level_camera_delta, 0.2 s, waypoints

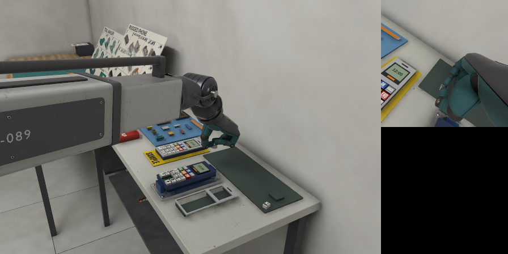R 66 428 767, -18 97 14, 83 7 55, 0, tips 18 37 103, 19 56 104, 7 35 83, -8 30 75, -18 32 67. Base. Camera 479, 0 43 90, 100 -1 0

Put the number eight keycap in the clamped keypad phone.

R490498489499466502500t500501500i500498499m500500500r500500500l500500500 B500500500
